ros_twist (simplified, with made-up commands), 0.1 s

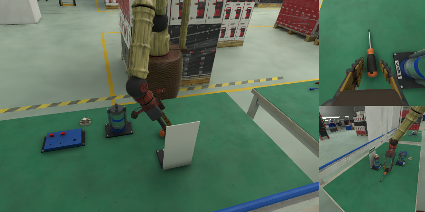R 587 -56 40, -2 50 -87, 100 3 0, 52. Base. Camera 1233 -266 677, -77 20 -60, 22 98 4

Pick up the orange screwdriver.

twist: {linear: {x: 0.002, y: 0.002, z: -0.035}, angular: {x: 0.00, y: 0.00, z: 0.00}}
gripper: {position: 0.027}
cmd_vel: {linear: {x: 0.000, y: 0.000}, angular: {z: 0.00}}
